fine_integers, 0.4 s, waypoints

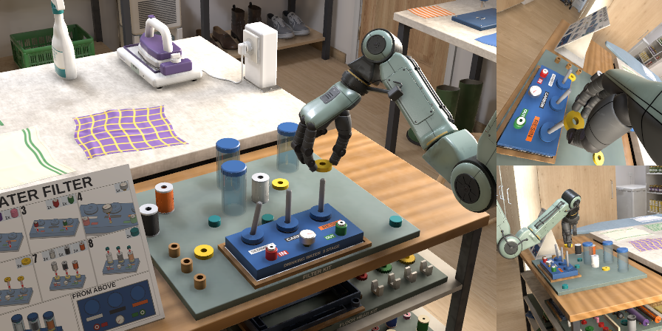R 508 151 188, 0 0 -100, 23 97 0, 31, tips 19 32 148, 31 83 150, 8 81 149, -13 52 67. Base. Camera -564 955 927, 75 -44 -49, -50 -87 0
50810,15106,18834,3594,31164,-59,3112,1943,3158,14827,3094,8287,14993,770,8073,14933,-1338,5193,6725,0,0,0

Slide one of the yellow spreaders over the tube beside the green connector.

49726,15565,17538,3581,31260,-37,1665,2043,3758,14727,2994,7887,14894,771,7872,14833,-1336,5197,6717,0,0,0
